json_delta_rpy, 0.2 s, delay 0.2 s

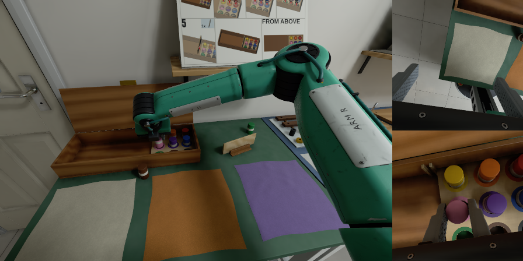R 645 30 75, 50 -3 -86, -5 -100 0, 30. L 481 345 358, 0 0 -100, 0 -100 0, 110. Base. Head -12 36. Camera 140 -17 462, 79 -17 -59, -21 -98 0

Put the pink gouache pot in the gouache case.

{"right": {"position": {"x": 1.8, "y": -0.7, "z": -4.1}, "grip": 0.18}}
